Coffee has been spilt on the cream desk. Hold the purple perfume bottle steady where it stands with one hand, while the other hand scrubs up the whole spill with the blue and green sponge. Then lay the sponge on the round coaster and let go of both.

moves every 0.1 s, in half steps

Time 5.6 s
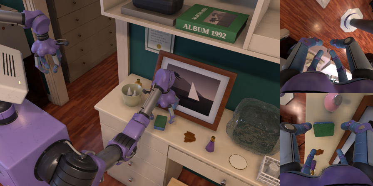C540 R536743499505599509588491547130t500425679i575500679m500575679r425500679 L380684524500600500580500440040t500530679i529500679m500471679r471500679

R489512506494494504500
hold
hold
hold
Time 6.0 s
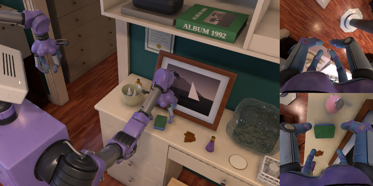C540 R535744499504600507587493549130t500425679i575500679m500575679r425500679 L380684524500600500580500440040t500530679i529500679m500471679r471500679

hold
R498510499
R496522500
R493540501
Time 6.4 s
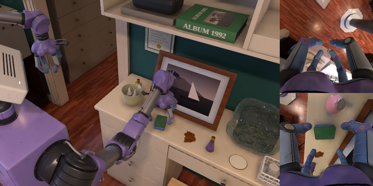C540 R534747499504600507587493549130t500425679i575500679m500575679r425500679 L380684524500600500580500440040t500530679i529500679m500471679r471500679

R493552501
R496560498
R498558499
R500546500
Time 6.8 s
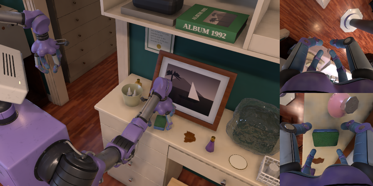C540 R533759499504600507587493549130t500425679i575500679m500575679r425500679 L380684524500600500580500440040t500530679i529500679m500471679r471500679

R500530500
R500512500
hold
R500500500
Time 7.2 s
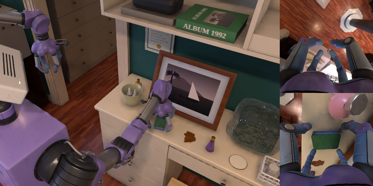C540 R533761499504600507587493549130t500425679i575500679m500575679r425500679 L380684524500600500580500440040t500530679i529500679m500471679r471500679

hold
hold
Rt500519500i488500500m500488500r512500500
hold
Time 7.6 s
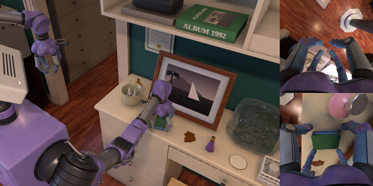C540 R533761499504600507587493549115t500435679i569500679m500569679r431500679 L380684524500600500580500440040t500530679i529500679m500471679r471500679

Rt500518500i489500500m500489500r511500500
Rt500508499i490500500m500490500r510500500
Rt500504500i490500500m500490500r510500500
Rt500502500i490500500m500490500r510500500
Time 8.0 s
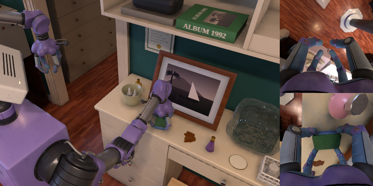C540 R533761499504600507587493549091t500446679i557500679m500557679r443500679 L380684524500600500580500440040t500530679i529500679m500471679r471500679

Ri494500500
Rm500496500r504500500
hold
hold
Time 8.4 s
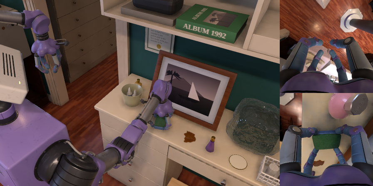C540 R533761499504600507587493549088t500447679i554500679m500554679r445500679 L380684524500600500580500440040t500530679i529500679m500471679r471500679

R500492500500496500500
R500484500500492500500
R504476495500482500500
R510474487500470500500
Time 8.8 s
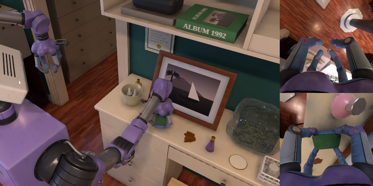C540 R534758498504600508582493557088t500447679i554500679m500554679r445500679 L380684524500600500580500440040t500530679i529500679m500471679r471500679

R521486479500462500500
R528500473500456500500
R529508470499454502500
R526504472499454502500
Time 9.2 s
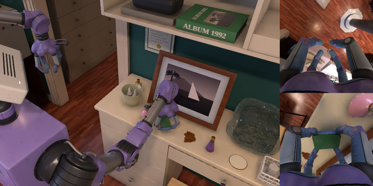C540 R539757493500600509560493580088t500447679i554500679m500554679r445500679 L380684524500600500580500440040t500530679i529500679m500471679r471500679

R523500473500454500500
R522498477500452500500
R521498479500452500500
R523500478500454500500
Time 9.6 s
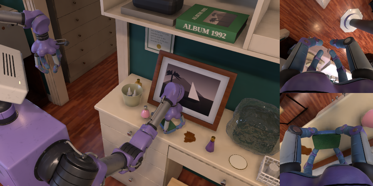C540 R544757488498600509528492596088t500447679i554500679m500554679r445500679 L380684524500600500580500440040t500530679i529500679m500471679r471500679

R524502476500454500500
R525502474500454500500
R526500472500454500500
R526500472500454500500
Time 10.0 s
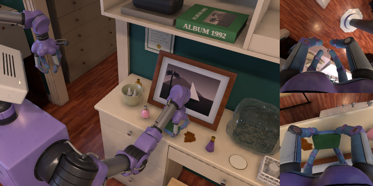C540 R549757482495600508494492600088t500447679i554500679m500554679r445500679 L380684524500600500580500440040t500530679i529500679m500471679r471500679

R523510475498460499500
R514518484498468499500
R508522493500480500500
R503518497500490500500
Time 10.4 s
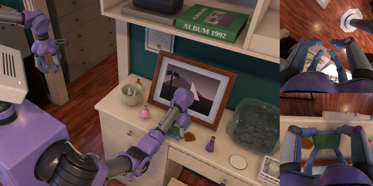C540 R552761479494600506474493596088t500447679i554500679m500554679r445500679 L380684524500600500580500440040t500530679i529500679m500471679r471500679

R500510500500496500500
hold
hold
hold
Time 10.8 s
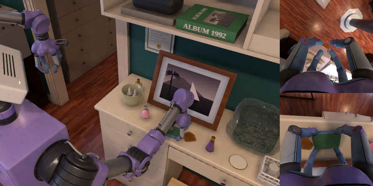C540 R552761479494600506473493596088t500447679i554500679m500554679r445500679 L380684524500600500580500440040t500530679i529500679m500471679r471500679

Rt500482500i512500501m500512501r488500501
hold
Rt500482499i512500500m500511500r489500500
Ri510500499m500510499r490500499
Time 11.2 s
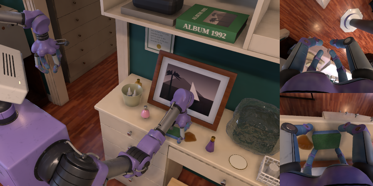C540 R552761479494600506473493596118t500428679i566500680m500565680r434500680 L380684524500600500580500440040t500530679i529500679m500471679r471500679

Rt500496500i510500499m500510499r491500499
Rr493500499
hold
hold
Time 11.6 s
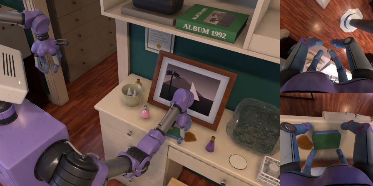C540 R552761479494600506473493596129t500425679i574500679m500574679r426500679 L380684524500600500580500440040t500530679i529500679m500471679r471500679

hold
R500488500t500506500i494500500m500494500r506500500 L505504503498498495500
R501474498t500512500i488500500m500488500r512500500 L513508506496496489500
R502448501t500512500i488500500m500488500r512500500 L523514513491490481500
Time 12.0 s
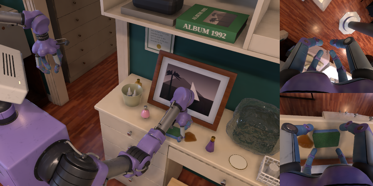C540 R552758479494600506473493596114t500433679i567500679m500567679r433500679 L382685525505600498581494442040t500530679i529500679m500471679r471500679

R506430496501498498500t500512500i488500500m500488500r512500500 L532518517487486472500
R530420479507494490500t500504499i494500499m500494499r506500499 L540524523482480463500
R556422460513488482500t500512497i483500496m500483496r517500496 L544528525477478459500
R573436441515484476500t500504499i496500499m500495499r504500499 L546528525476476456500
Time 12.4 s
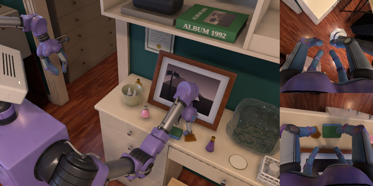C540 R560741474503599513466489593088t500445677i553500677m500553677r447500677 L392690529533593486583465457040t500530679i529500679m500471679r471500679

R577450434516482474500t500510499i488500498m500487498r512500498 L544530525476476456500
R575460429515482472500t500496502i506500502m500506502r494500502 L540530523475476458500
R576464427512480468500 L541530521475476460500
R573468428509480467500i507500502 L537530519475474460500
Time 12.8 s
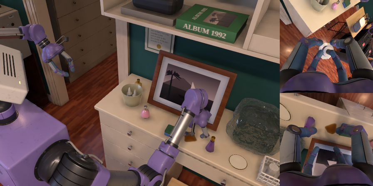C540 R576733459521595524451489586092t500444679i556500678m500555678r445500678 L402696533562576479573435481040t500530679i529500679m500471679r471500679

R569472431507480466500 L534528516473474459500
R563484441504482467500 L535526514473474459500
R556496455502486472500 L534528513471474462500
R540506476501490483500 L530528512471474462500
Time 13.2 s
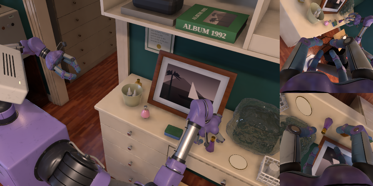C540 R590729448538588530439499579094t500443679i557500679m500557679r443500678 L409700536584550479552415510040t500530679i529500679m500471679r471500679

R524512491502494492500 L528524511469474462500
L530522507468474463500
R503504499501502498500 L526522505468474465500
L525518503468474465500
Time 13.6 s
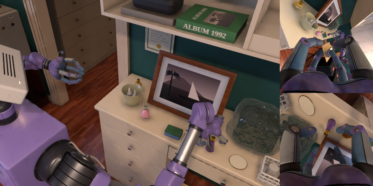C540 R592731448539587531438500579094t500443679i557500679m500557679r443500678 L416704538597521488524411538040t500530679i529500679m500471679r471500679

R500500500 L523516502465472466500
L523514497465472466500
L521512497464474468500
L522506495463474470500
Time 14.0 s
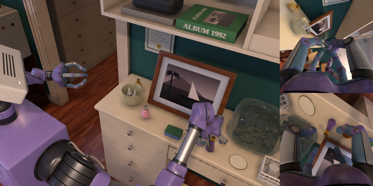C540 R592731448539587531438500579094t500443679i557500679m500557679r443500678 L420705538600496505494422562040t500530679i529500679m500471679r471500679

L522502495462472473500
L523496493460474477500
L524494491459474479500
L524490491458476481500
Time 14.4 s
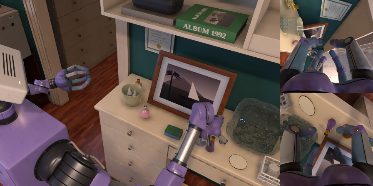C540 R592731448539587531438500579094t500443679i557500679m500557679r443500678 L425704537595484527469446579040t500530679i529500679m500471679r471500679

L525488489456478482500
L527486490455482483500
L527486490457484484500
L522490495466490489500
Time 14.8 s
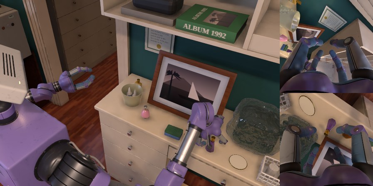C540 R592731448539587531438500579094t500443679i557500679m500557679r443500678 L430701536589484544454478586040t500530679i529500679m500471679r471500679

L517492497477494494500
L513494500481496493500
L513494495483498494500
L515496496481498493500
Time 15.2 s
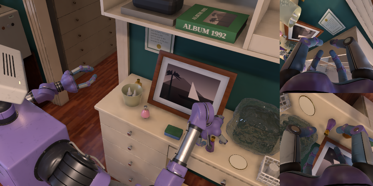C540 R592731448539587531438500579094t500443679i557500679m500557679r443500678 L433700535587487548451493587040t500530679i529500679m500471679r471500679

L526494497473500492500
L540492494461502489500
L553494491453508487500
L561498491452512489500
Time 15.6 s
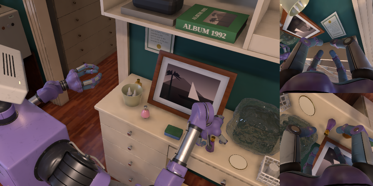C540 R592731448539587531438500579094t500443679i557500679m500557679r443500678 L442699534587493548454522586040t500530679i529500679m500471679r471500679

L570502491454518490500
L578504490454522490500
L586508489456526491500
L592512487460530490500
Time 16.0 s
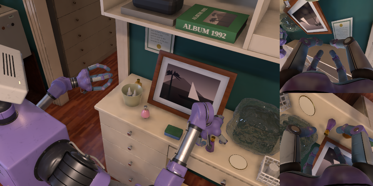C540 R592731448540587531439500579094t500443679i557500679m500557679r443500678 L459700531594500535471552580040t500530679i529500679m500471679r471500679

L597514485462532491500
L602518485463534494500
L605520482464536497500
L607522479466538497500
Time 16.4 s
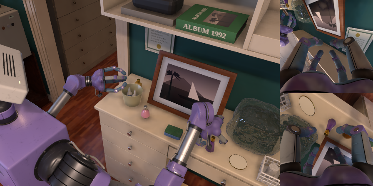C540 R592731448540587531439500579094t500443679i557500679m500557679r443500678 L481704526599500510493573568040t500530679i529500679m500471679r471500679

L606522476468538498500
L607524474467536500500
L604526471468536503500
L601528467469536505500
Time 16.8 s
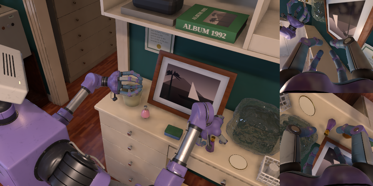C540 R592731448540587531439500579094t500443679i557500679m500557679r443500678 L504708518599498483510587549040t500530679i529500679m500471679r471500679

L597528466471534506500
L595528462470534508500
L590528458471532511500
L586528456472530513500
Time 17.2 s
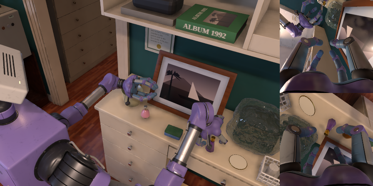C540 R592731448539587531439500579094t500443679i557500679m500557679r443500678 L523713508592496460515595526040t500530679i529500679m500471679r471500679

L580528451471528515500
L573528448472528518500
L560528446476524520500
L551526447480520519500
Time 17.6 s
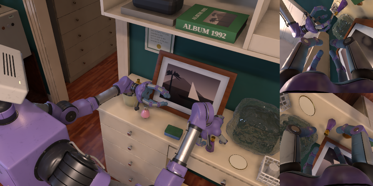C540 R592731448539587531438500579094t500443679i557500679m500557679r443500678 L537718496583496444507600504040t500530679i529500679m500471679r471500679

L542530447482518520500
L537532449484514521500
L528532454486510520500
L516524466491508514500
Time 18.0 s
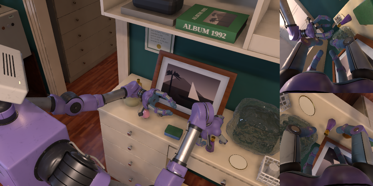C540 R592731448539587531438500579094t500443679i557500679m500557679r443500678 L544724485577499436494600492040t500530679i529500679m500471679r471500679

L508514482496504509500
hold
hold
hold
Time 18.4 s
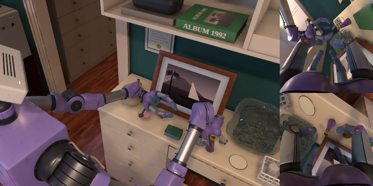C540 R592731448539587531438500579094t500443679i557500679m500557679r443500678 L545725484576501435491599491040t500530679i529500679m500471679r471500679

hold
R504508502
R508518506 L500500500
R513532510
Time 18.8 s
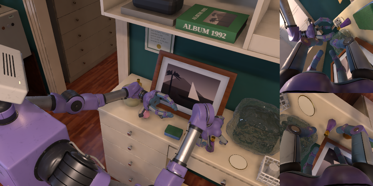C540 R593733448539587531438500579094t500443679i557500679m500557679r443500678 L545725484576501435491599491040t500530679i529500679m500471679r471500679

R517542515
R519548516
R519546516
R516534512
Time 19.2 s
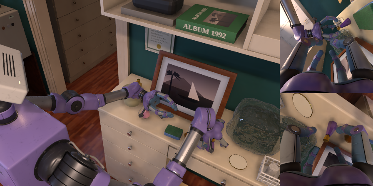C540 R597743452539587531438500579094t500443679i557500679m500557679r443500678 L545725484576501435491599491040t500530679i529500679m500471679r471500679

R512522508
R505510504
hold
hold
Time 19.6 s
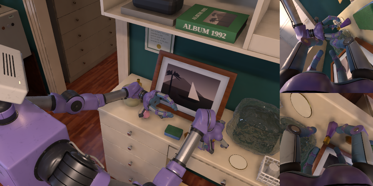C540 R598745452539587531438500579094t500443679i557500679m500557679r443500678 L545725484576501435491599491040t500530679i529500679m500471679r471500679

hold
Rt500508503m500494502
hold
Rt500508503m500494502
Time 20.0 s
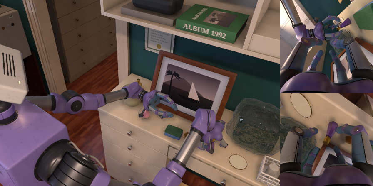C540 R598745452539587531438500579083t500450682i557500679m500552680r443500678 L545725484576501435491599491040t500530679i529500679m500471679r471500679

Rt500508503m500494502
Rt500510501m500494501
Rt500513500m500494502
Rt500516497m500494501
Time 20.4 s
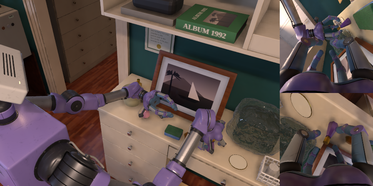C540 R598745452539587531438500579064t500462683i557500679m500546683r443500678 L545725484576501435491599491040t500530679i529500679m500471679r471500679

Rt500516497m500494501
Rt500515496m500494501
Rm500494501
Rm500493500
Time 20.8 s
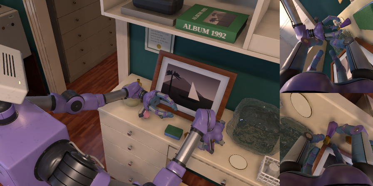C540 R598745452539587531438500579040t500479679i557500679m500539684r443500678 L545725484576501435491599491040t500530679i529500679m500471679r471500679

Rm500492499
Rm500491498
Rm500491498 Lt500510499
Rm500491498 Lt500520504
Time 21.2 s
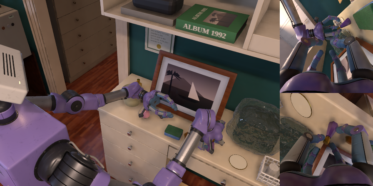C540 R598745452539587531438500579030t500480679i557500679m500529682r443500678 L545725484576501435491599491045t500535679i529500679m500471679r471500679

Rm500491498 Lt500522505
Rm500491498 Lt500522504
Rm500492498 Lt500522502
Lt500523501
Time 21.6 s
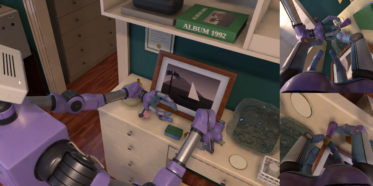C540 R598745452539587531438500579020t500480679i557500679m500520680r443500678 L545725484576501435491599491074t500565684i529500679m500471679r471500679

Rm500496498 Lt500523499
Rm500494497 Lt500523498
Rt500501500m500493496 Lt500519497
Rt500502500m500492496 Lt500513498
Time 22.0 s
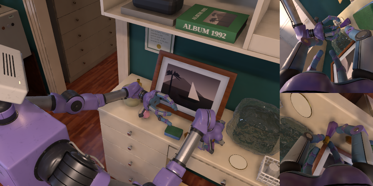C540 R598745452539587531438500579019t500479679i557500679m500518679r443500678 L545725484576501435491599491102t500592682i529500679m500471679r471500679

Rm500492496 Lt500509499
Rt500504499m500492497 Lt500506500
Rt500505497 Lt500506500
R500502500 L500502500t500507499
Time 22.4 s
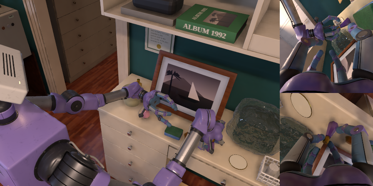C540 R598745452539587531438500579018t500480680i557500679m500517679r443500678 L545725484576501435491599491111t500601681i529500679m500471679r471500679

L500510496504496500500t500507499
L500516496506494501500t500508498
L501520494507494503500t500507498
R500500500 L504518495506496505500t500507498
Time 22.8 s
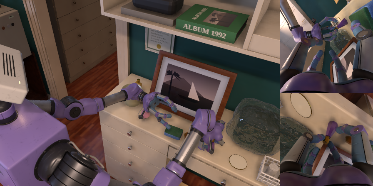C540 R598745452539587531438500579018t500480679i557500679m500517679r443500678 L545729483578505438490599496120t500610679i529500679m500471679r471500679

L504520495505500504500t500506498
L505516498503500503500t500505498
L504514500502500505500t500503499
L505512494503502503500
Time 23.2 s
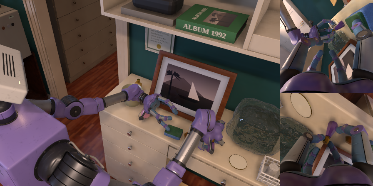C540 R598745452539587531438500579018t500480679i557500679m500517679r443500678 L546732482578509438487599498122t500612679i529500679m500471679r471500679

L514510489503498499500
L523508484499494493500
L527506479496492489500
L529504480494492489500
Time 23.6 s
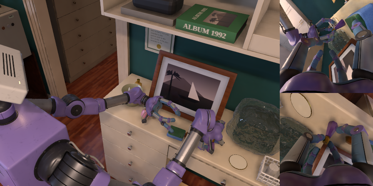C540 R598745452539587531438500579018t500479679i557500679m500517679r443500678 L551732480580505441491600496122t500612679i529500679m500471679r471500679

L530504479497494492500
L529502480502496496500
L522502490503496497500
L513504500503494497500
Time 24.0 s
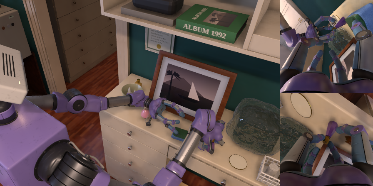C540 R598745452539587531438500579018t500479679i557500679m500517679r443500678 L555732477582504443494600497122t500612679i529500679m500471679r471500679

L511504510503492497500
L511504514504490495500
L513504519506488496500
L512502521506488496500
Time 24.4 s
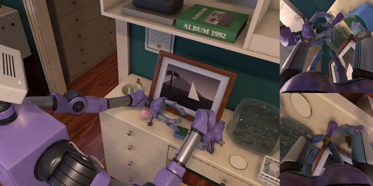C540 R598745452539587531438500579018t500479679i557500679m500517679r443500678 L558732481586504449495600500121t500611679i529500679m500471679r471500679

L508498512503494495500
L502496505501498494500
L499486506500500496500
L496482505500502496500
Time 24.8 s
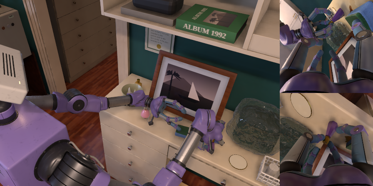C540 R598745452539587531438500579018t500479679i557500679m500517679r443500678 L559730482587502450498600499123t500613679i529500679m500471679r471500679

L497484503499502497500
hold
hold
hold
